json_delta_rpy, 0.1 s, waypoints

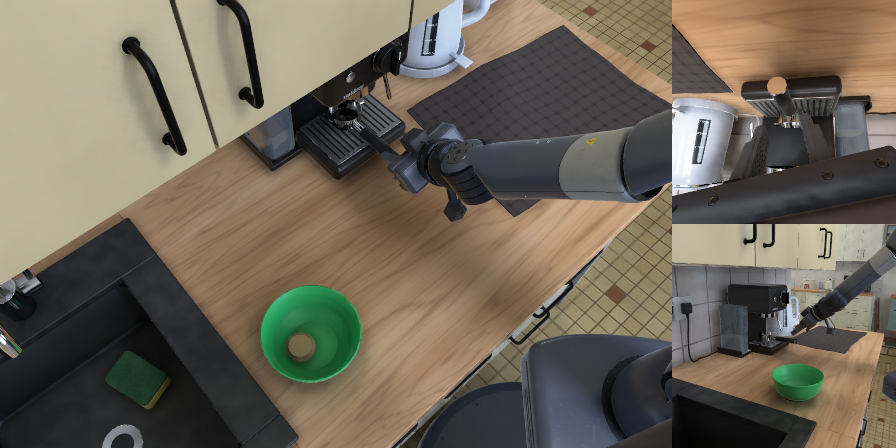R 435 396 111, 66 41 -64, -68 69 -26, 38. Camera -171 442 865, 51 6 -86, 8 -100 -2

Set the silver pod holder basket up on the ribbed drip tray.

{"arm": {"position": {"x": -13.1, "y": -7.9, "z": 15.9}, "rotation": {"roll": -0.3, "pitch": 0.3, "yaw": 0.2}}}
